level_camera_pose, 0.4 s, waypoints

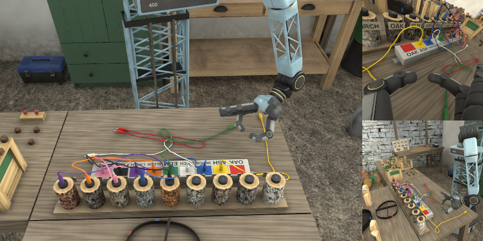R 236 863 838, -65 51 -56, -74 -27 61, 23, tips 0 -24 158, 30 124 157, 0 22 160, -30 124 158. Camera 1751, -1 69 73, 100 1 0
R559716460435551444426473561023t500500500i500500500m500500500r500500500

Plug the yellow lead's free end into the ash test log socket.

R571714481459588476411467531023i500502499m500501500
